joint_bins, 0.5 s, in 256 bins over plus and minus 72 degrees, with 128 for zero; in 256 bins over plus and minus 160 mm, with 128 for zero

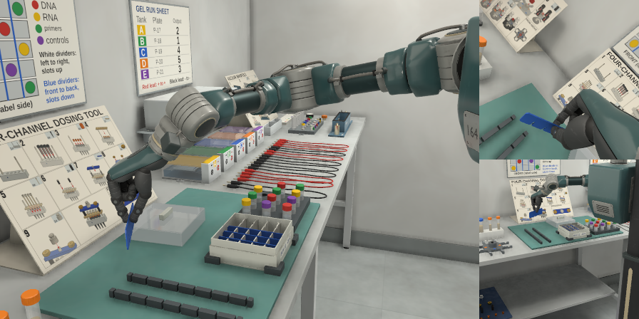R joints 76 34 -83 90 41 -66 61, 668 -76 131, 10 -1 -100, 99 4 10, 0, tips 15 40 124, 17 52 125, 6 44 67, -10 41 59, -21 40 53. Torso joints 695. Camera 420 603 439, 6 -96 -28, -100 -6 -2

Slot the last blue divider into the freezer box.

125 174 124 166 160 163 66 0 129 128 128 128 128 128 128 129 126 127 129 127 128 129 127 129
